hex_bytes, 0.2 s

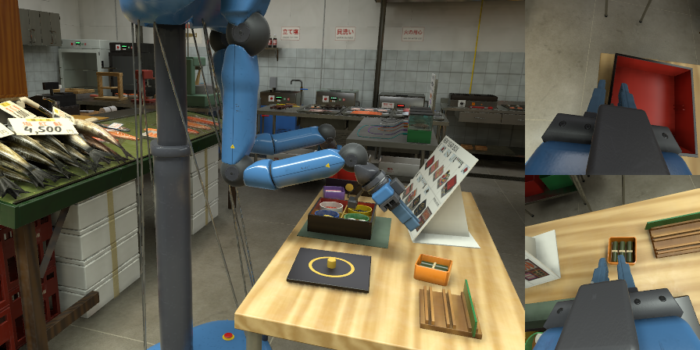R 389 396 1076, 68 69 -22, -31 0 -95, 20. L 309 433 1859, 26 71 66, 93 1 -38, 27. Base. Camera 1345, 1 25 97, 100 -2 0

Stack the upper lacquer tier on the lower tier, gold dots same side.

800800800800800800C877527FD8B0800800800B7C800800800
